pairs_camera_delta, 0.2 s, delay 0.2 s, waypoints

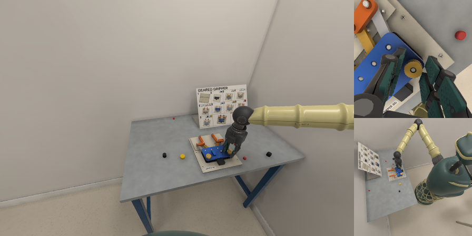R 291 180 649, 0 82 57, 64 44 -63, 34. Base. Camera 575, 0 -82 -57

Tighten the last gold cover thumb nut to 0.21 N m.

position x=+0 y=+0 z=+0 rotation rx=-0.1 ry=-38.0 rz=-26.6 | base forward=+0 left=+0 turn_left=+0.0
